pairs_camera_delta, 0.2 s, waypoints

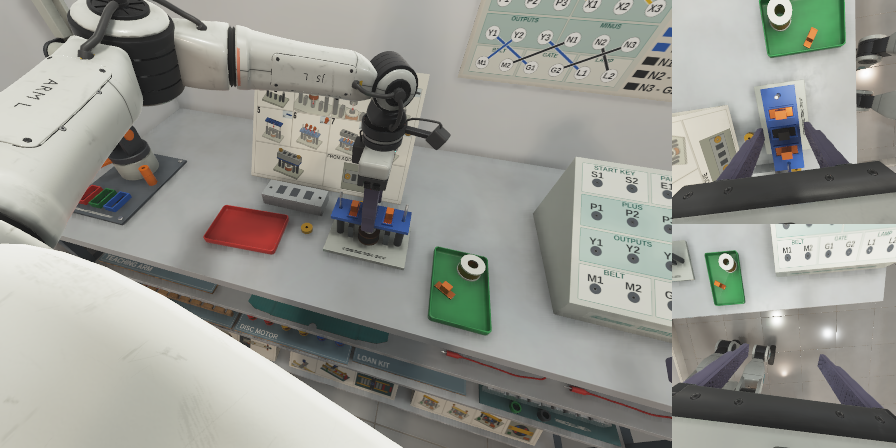R 370 155 234, 0 65 76, 87 37 -32, 128. L 74 -27 593, 0 65 76, -28 73 -62, 73. Base. Head 29 49. Camera 532, 0 -65 -76

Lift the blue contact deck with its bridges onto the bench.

L: position x=+0 y=+3 z=+3 rotation rx=+0.1 ry=+0.1 rz=-0.1 | base forward=+0 left=+0 turn_left=+0.0 | head pan=-0.1 tilt=+0.0
